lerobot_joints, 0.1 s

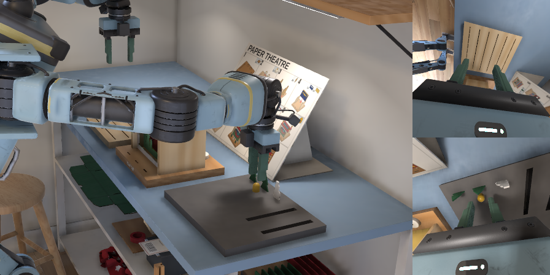R joints 114 33 -89 67 86 -87 30, 636 -267 848, 0 0 -100, 6 -100 0, 32. L joints 148 60 -105 114 107 -94 -34, 449 302 1002, -1 0 -100, 100 6 -1, 55. Torso joints 371. Base. Camera -74 -1633 1535, 36 86 -36, 93 -37 3
{"right_j1.pos": 114.3, "right_j2.pos": 33.3, "right_j3.pos": -88.5, "right_j4.pos": 66.7, "right_j5.pos": 86.3, "right_j6.pos": -87.1, "right_j7.pos": 29.8, "right_grip.pos": 29, "left_j1.pos": 147.5, "left_j2.pos": 60.4, "left_j3.pos": -104.6, "left_j4.pos": 114.3, "left_j5.pos": 106.6, "left_j6.pos": -93.9, "left_j7.pos": -33.8, "left_grip.pos": 50, "t1.pos": 370.6, "forward.pos": 0.0, "left.pos": 0.0, "turn_left.pos": 0.0}

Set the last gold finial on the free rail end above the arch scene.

{"right_j1.pos": 113.9, "right_j2.pos": 33.2, "right_j3.pos": -88.6, "right_j4.pos": 66.4, "right_j5.pos": 86.1, "right_j6.pos": -86.6, "right_j7.pos": 29.6, "right_grip.pos": 25, "left_j1.pos": 147.5, "left_j2.pos": 60.4, "left_j3.pos": -104.6, "left_j4.pos": 114.3, "left_j5.pos": 106.6, "left_j6.pos": -93.9, "left_j7.pos": -33.8, "left_grip.pos": 50, "t1.pos": 370.6, "forward.pos": 0.1, "left.pos": -0.1, "turn_left.pos": 0.0}
